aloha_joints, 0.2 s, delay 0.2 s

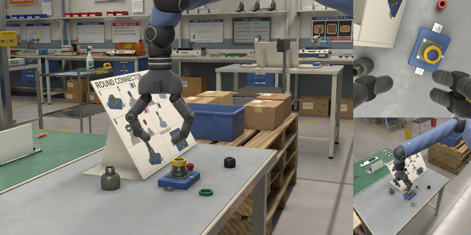R joints 116 12 -110 99 -70 24 -29, 726 83 975, -2 3 -100, -90 -43 0, 55, tips 0 -39 164, 15 38 166, -15 38 165. Torso joints 596. Camera 80 1022 1246, 53 -83 -19, -84 -54 -2
[2.030, 0.217, -1.922, 1.736, -1.224, 0.414, -0.503, 0.36, 0.000, -0.039, 0.164, 0.015, 0.038, 0.166, -0.015, 0.038, 0.165, 0.596]

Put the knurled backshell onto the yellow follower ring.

[2.031, 0.174, -1.941, 1.681, -1.217, 0.417, 0.086, 0.36, 0.000, -0.039, 0.164, 0.015, 0.038, 0.165, -0.015, 0.038, 0.165, 0.597]
